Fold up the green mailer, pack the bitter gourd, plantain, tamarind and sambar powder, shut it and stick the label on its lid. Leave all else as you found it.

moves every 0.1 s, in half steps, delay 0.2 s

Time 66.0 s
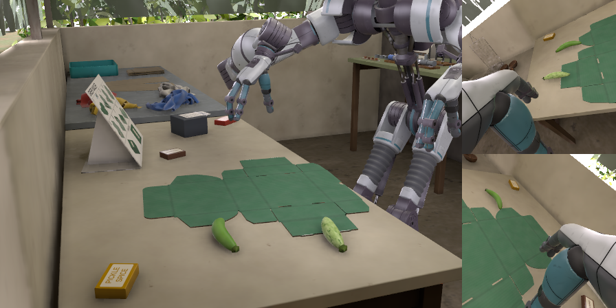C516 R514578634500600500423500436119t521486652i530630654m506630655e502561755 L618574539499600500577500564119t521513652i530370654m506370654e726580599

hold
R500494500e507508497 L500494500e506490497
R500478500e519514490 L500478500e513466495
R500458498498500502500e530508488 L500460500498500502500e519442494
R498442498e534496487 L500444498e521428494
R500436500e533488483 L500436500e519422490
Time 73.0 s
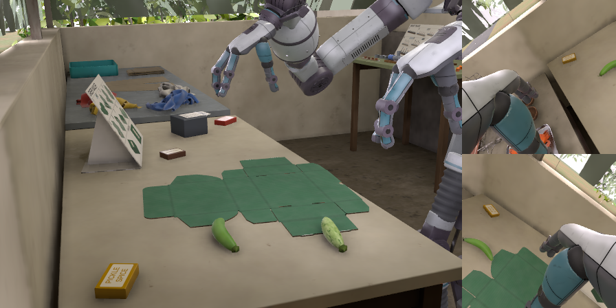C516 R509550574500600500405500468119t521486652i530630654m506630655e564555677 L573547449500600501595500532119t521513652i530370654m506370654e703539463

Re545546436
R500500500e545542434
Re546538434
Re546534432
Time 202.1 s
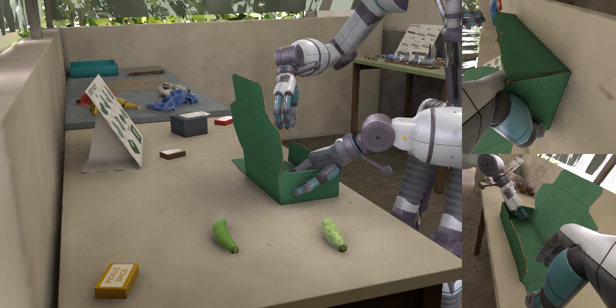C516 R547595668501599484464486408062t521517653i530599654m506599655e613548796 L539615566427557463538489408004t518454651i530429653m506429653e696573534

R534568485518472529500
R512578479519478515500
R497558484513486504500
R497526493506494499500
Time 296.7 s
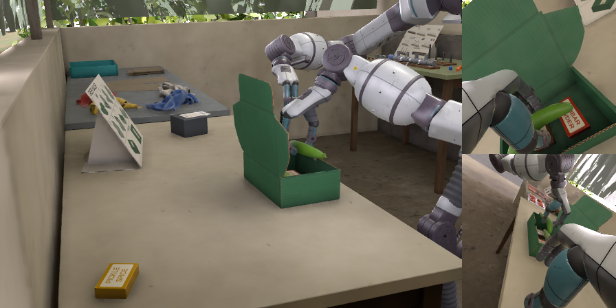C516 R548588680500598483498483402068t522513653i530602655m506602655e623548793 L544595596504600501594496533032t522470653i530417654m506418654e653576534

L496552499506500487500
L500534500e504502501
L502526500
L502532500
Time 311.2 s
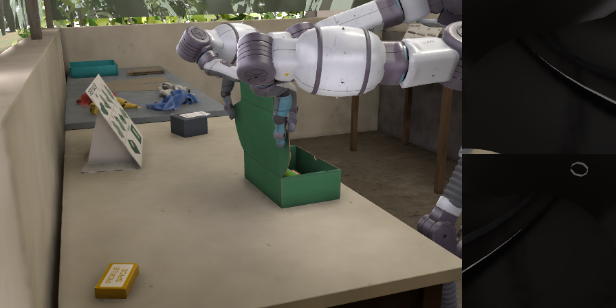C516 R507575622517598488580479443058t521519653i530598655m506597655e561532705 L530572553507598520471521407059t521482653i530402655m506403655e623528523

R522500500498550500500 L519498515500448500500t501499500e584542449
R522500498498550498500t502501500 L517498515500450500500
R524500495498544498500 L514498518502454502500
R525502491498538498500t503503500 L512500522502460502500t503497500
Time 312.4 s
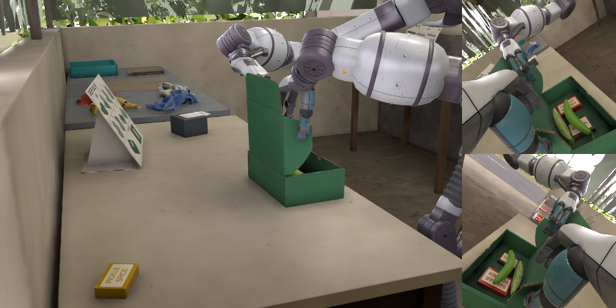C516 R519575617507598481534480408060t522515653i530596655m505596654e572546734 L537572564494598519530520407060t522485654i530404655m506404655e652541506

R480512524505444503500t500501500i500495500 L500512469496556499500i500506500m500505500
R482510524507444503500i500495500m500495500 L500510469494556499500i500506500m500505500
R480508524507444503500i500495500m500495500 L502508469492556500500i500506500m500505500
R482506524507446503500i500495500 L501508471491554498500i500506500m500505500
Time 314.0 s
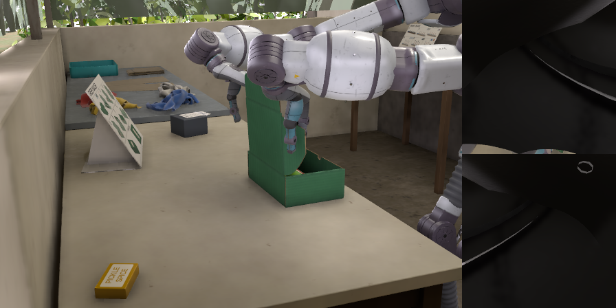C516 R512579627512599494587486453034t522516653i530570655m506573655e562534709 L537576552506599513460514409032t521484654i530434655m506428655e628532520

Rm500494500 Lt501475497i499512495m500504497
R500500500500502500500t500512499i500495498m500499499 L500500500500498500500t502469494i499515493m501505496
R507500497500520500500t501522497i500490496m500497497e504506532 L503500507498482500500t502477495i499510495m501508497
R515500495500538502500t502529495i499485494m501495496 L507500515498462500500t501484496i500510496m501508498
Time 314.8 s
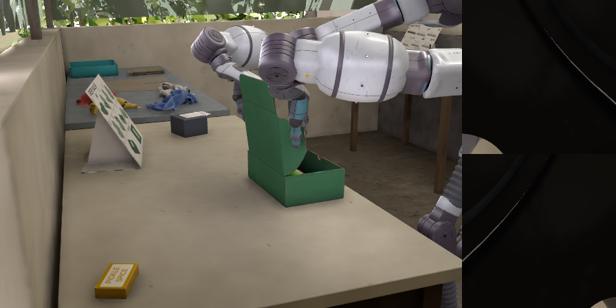C516 R514580626509599493576488436002t522537651i529555651m506564652e565537719 L538576555503599512480512403001t522463651i531446651m507436653e636534514

R513500485498550500500t502519495m500490497 L502504520500450502500t503479494m500510496
R512502486498550500500t503521495 L500504520498450502500
R511502484500550500500m501490496 L496504519498450500500e548506473
R509502482500548500500 L493504518500452500500e540502476
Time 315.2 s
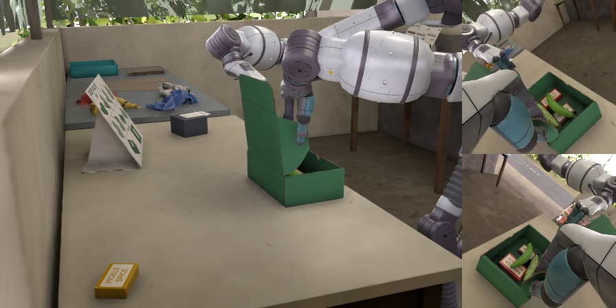C516 R517579623505600492549490414001t521537652i527554651m506562654e569542730 L539576559499599510514510402000t521463652i528447652m506438654e647538508

R506502480500538500500 L491504518500464500500
R503502483500524500500e507500517 L493506516500476502500
R502502487 L494506511
R499502494498504500500
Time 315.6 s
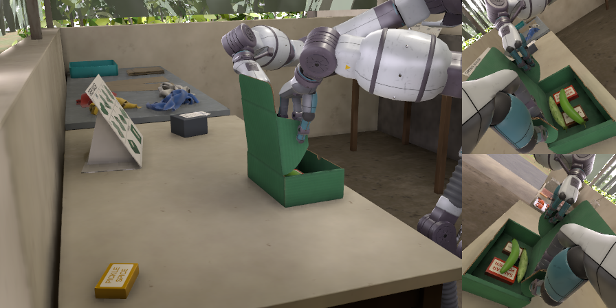C516 R519579620502600492520492402000t521538652i527555652m506562654e573544737 L538576562497600508544508410000t521463652i528446652m505438654e654538503

hold
Rt501519494i502488495
R500502498 L498506502
R511506494499500504500 L504508511499500504500
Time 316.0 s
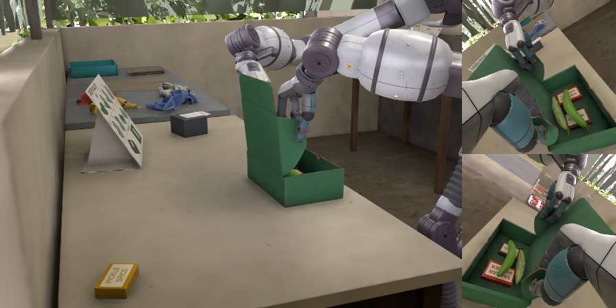C516 R519579618502600491516491402000t522538652i527555652m506560654e573544738 L537576564496600508548509413000t521463652i528446652m505439654e655539503

R523512494496502511500 L512514522496500511500
R536520499493502526500 L527520523490500524500
R543526510487500539500 L538526519487500537500i500511495m501505498
R547532513484500544500 L546532516484500546500
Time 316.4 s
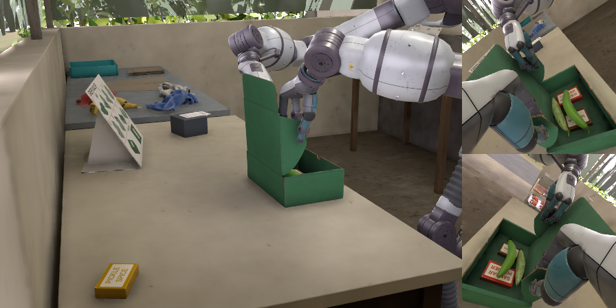C516 R521580617499600490515491402000t522538652i528555652m507558653e574545740 L538577566493600507548509413000t522462652i528445652m505441653e657539502

R543536514482500544500 L543534514484500546500
R537538513484498544500 L539536511486500543500
R531538514486498541500 L532538508487502541500
R523534512486500535500 L525534505489502537500
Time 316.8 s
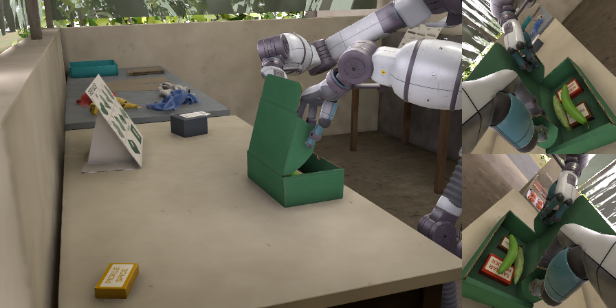C516 R529585619470594481518486403000t522538652i528555652m507557653e584550754 L546581569465593496545513412000t523463652i532446652m506442653e674543497

R516528509489500527500t501515496i500491496m500496498 L519528504491502528500
R509518504493500516500t500505499i500497499m500498499
Rt500499500i500501500m500500499 L502510500499500506500
L498504498500500502500
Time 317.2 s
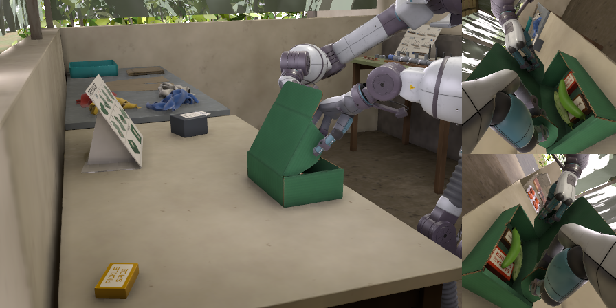C516 R533590622448581474522483404000t522538652i528555652m507558653e595555764 L551587570442581489540517410000t523463652i532447652m506442653e688548495

Rt501500500i500502501m500501500
Rt501501499i500505502
Rt501499499i500505501m500503500
Rt501496500i500512502m500509501
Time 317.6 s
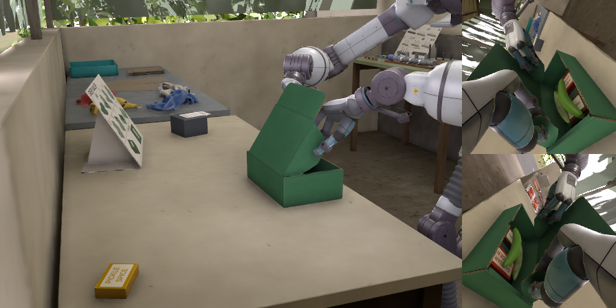C516 R534590622446579473523483404002t521534653i528553651m506559653e596556765 L551587570440579489540517410000t523463652i532447652m506442654e690548495

Rt501492500i501519501m500512500
Rt501492501i501522502m500517501
Rt500495501m500514501 L498504500
Rt499500501i501509501
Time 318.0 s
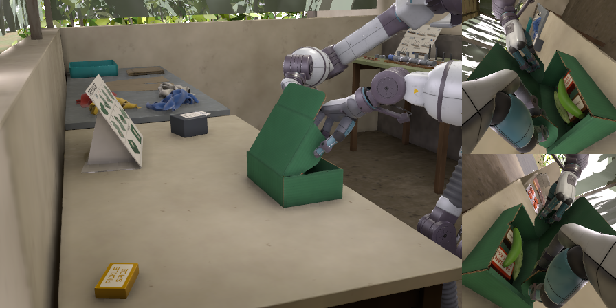C516 R534591622446579473523483404014t522530652i528563654m506567653e596556765 L551587570440579489540517410000t523463652i532447652m506441654e690548495

Rt499503500
Rt499505500m499501500 Lt502479494i496511495m501506497
R503496504t500501500i500504500m499504500
R524470520t500498500i500505500m500505500
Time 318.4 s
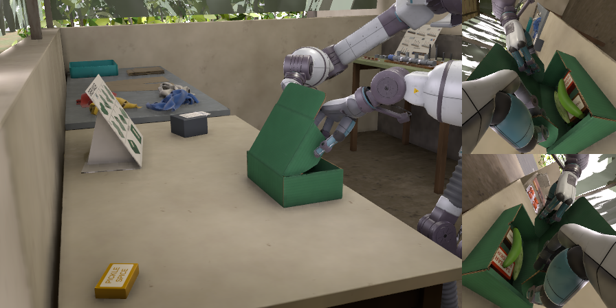C516 R534591622446579473523482404033t521526653i529580655m506580654e596556765 L551587570440579489540517410000t523463652i532447652m506441654e690548495

R546442540499500496500t500498500m500504500
R552430557496504489500t500499500
R545434565490508480500t500502500
R533436555483520475500t500503500
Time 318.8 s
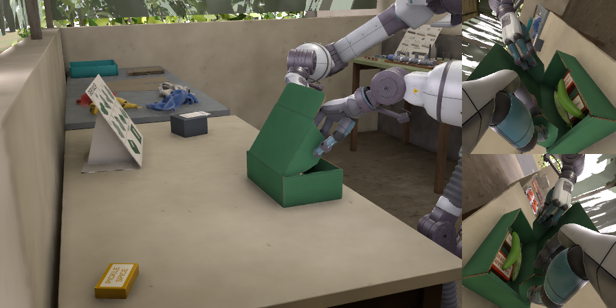C516 R538585626446580472523482404037t521527653i529585655m506585654e598553770 L551587570440579489540517410000t522462652i530445652m506441654e690548495

R525434536476530472500t500503500
R519432515472538471500
R514428499470544473500
R513426493470546473500t500501500
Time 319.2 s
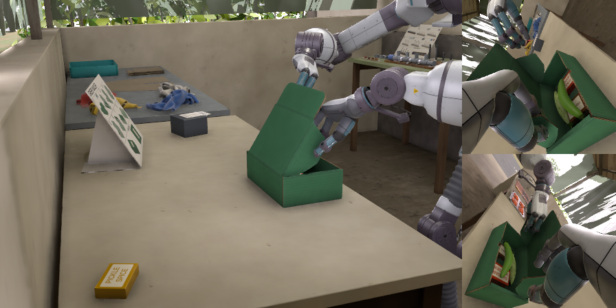C516 R546571636456584470506469405035t521529653i529585655m506585654e605545783 L551587570440579489540517410000t522462652i530445652m506441654e690548495

R514426489470548473500
R513430485470548473500
R514438477471548475500e508590427
R514458455477548486500e489590398
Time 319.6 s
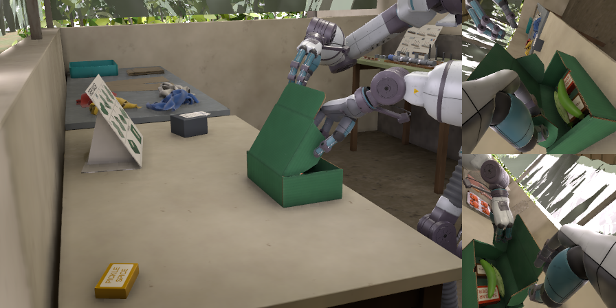C516 R550556636462586465470453417034t521530653i529585655m506585654e610554781 L551587570440579489540517410000t522462652i530445652m506441654e690548495

R517480430483550497500e467584370
R518498403489552504500e450572345 Le498496498
R518506391493552507500e439554328
R517510389496550509500e438532323
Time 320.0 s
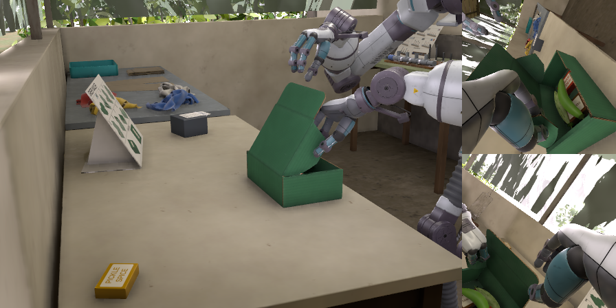C516 R553547627460584463439446442034t521530653i529585655m506585654e608571762 L551588570440579489540517410000t522462652i530445652m506441654e690548495

R516516393496548511500e458532321
R512510416498536509500e482530353
R510506455499518504500e496518417
hold
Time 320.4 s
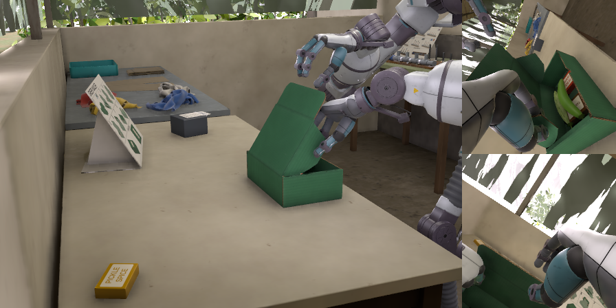C516 R555549606445580476427440469034t521531653i529585655m506585654e597580728 L551587570440579489540517410000t522462652i530445652m506441654e689547495

hold
hold
hold
R499502496
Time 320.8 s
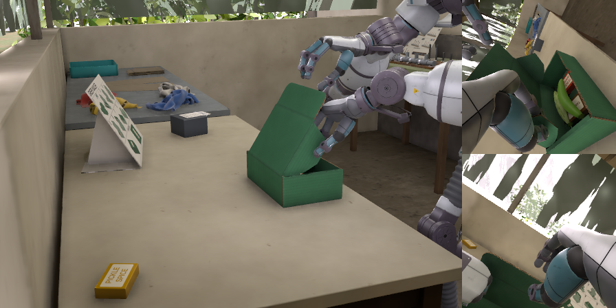C516 R556549601441578480425438475034t521531653i529585655m506585654e597582717 L551588570440579489540517410000t522462652i530445652m506441654e689547495

R499502494
hold
R499502496
R500502498
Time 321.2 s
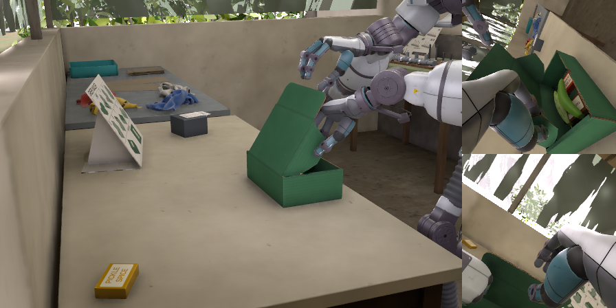C516 R556549601441579480426438475034t521531653i529585655m506585654e597582717 L551588570440579489540517410000t522462652i530445652m506441654e689547495

Lt503480494m500506496
hold
R491510498500502502500
R482524493499502506500
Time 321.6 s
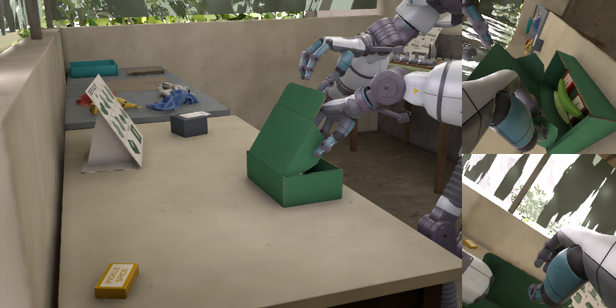C516 R556550600441579480426438475034t521531653i529585655m506585654e597582717 L551588570440579489540517410000t522462652i530445652m506441654e689547495

R473540489497502507500
R471548489e514506520
R483544495
R503534504 Lt503484496i499511495
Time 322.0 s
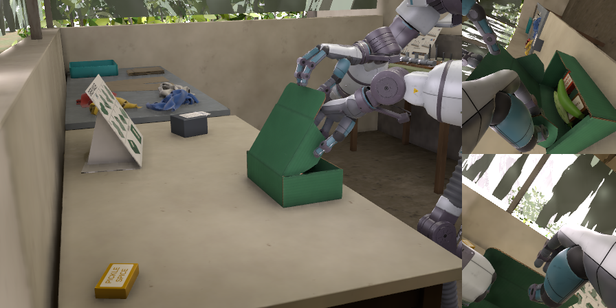C516 R553555599439576480427436477034t521531653i529585655m506585654e599584718 L551588570440579489540517410000t522462652i530445652m506441653e689547495

R518524507 Lt501492498i499505498m501503499
R522514506 Lt500501500i501500500m500499500
R517512505 Li501499500
R513510504 Lt500499500
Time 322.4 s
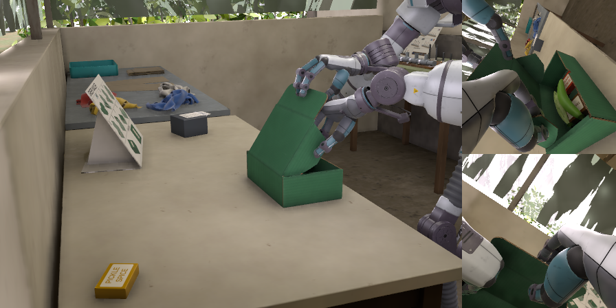C516 R553561599438576480428435477035t521531653i529586655m506586655e602585722 L551588570440580489540517410000t522463652i528445652m506441654e689547495

R509508502 L515482501t500498500i500498501
Ri501498500 L540458505t500498499i501492503m500499500
L557442499502500498500t500502499i501492502m500495500
L563444490504502491500t500506499i501481500m500491500
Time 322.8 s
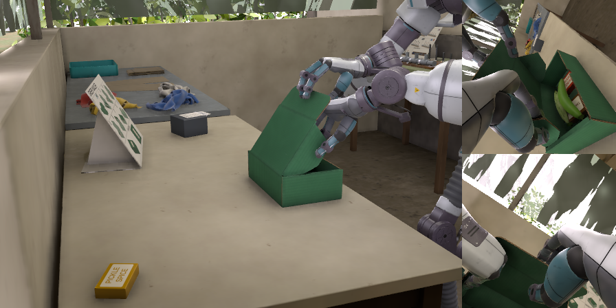C516 R556563600438576480428435477035t521531653i530586655m506586655e604587723 L553586570440580489540517410003t522466653i529446652m506440654e690547495

R509506502i500498499m500498500 L563450476506502489500t500510501i501476500m500476502
R517514505e508504509 L561454466508504486500t500510501i500473499m500471501
R524522508e513508514 L537474440508508478500t500511501i500481501m501479499e533462483
R526524509500500502500e517510515 L505494409507514472500i499489501m501489497e503488495
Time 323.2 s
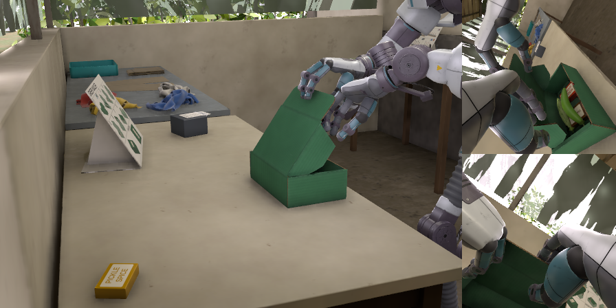C516 R557564600439576479427435477034t521531653i530585655m506586655e605587723 L566575567444583492540518410027t522472652i530426653m505422655e699537489

R526532509i499496499e524512518 L475510391510516466500m500497498
R524534510e524512520 L454514389511518463500t500501500
R526536509500500500500i499496499e526512519 L437520402513518463500t500498500m499502501
R527538511500500502500m500501500e526512521 L416526420516514466500m500503501
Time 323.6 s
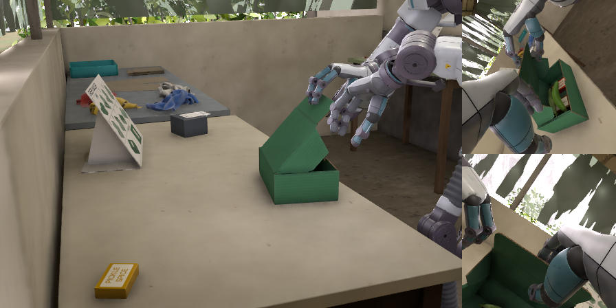C516 R563568602438575479428434477034t521531653i530586654m506585655e608589726 L567574550461592501534515407052t522481653i530411654m506406653e701532487

R526536509498500502500i500496500e526510521 L397528442516510468500t500497500m500504501
R524538510e526510519 L389532464516510468500t499497500
R524538510e526510519 L388534489513510473500t499497500
R524542510500500502500e526508521 L388534513509510484500t500497500
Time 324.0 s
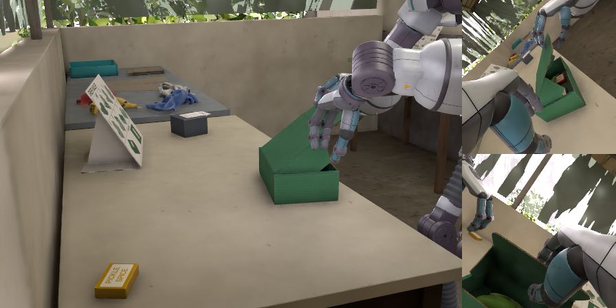C516 R568575604437574479429433477034t521530653i530585654m506585655e613591730 L551579535484597515528519406048t522478653i529410654m506409654e678538493

R522542510i500498500e525506522 L393534537505510495500t500497500
R522548508e525506522 L399536558504510501500
R520548506498500500500e524508520 L408542573502508502500
R518548507e524506520 L425546586500506502500
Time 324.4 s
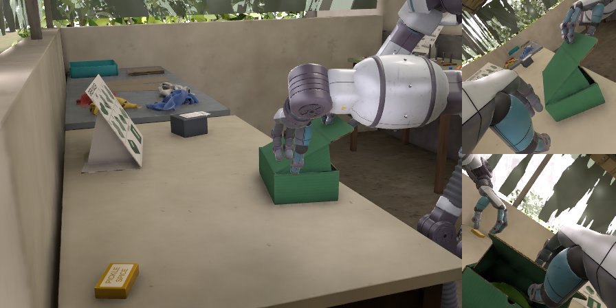C516 R573584605436574479430432477034t521530653i530584655m506585655e619593734 L529586539495597524523525406044t521475653i529410654m506410654e647540509

R516552507500500502500i500498500e524506520 L445554594
R513552506e521504516 L465562602
R513552504500500502500e519504515 L476566606
R509554502i500499499e517504513 L483568611
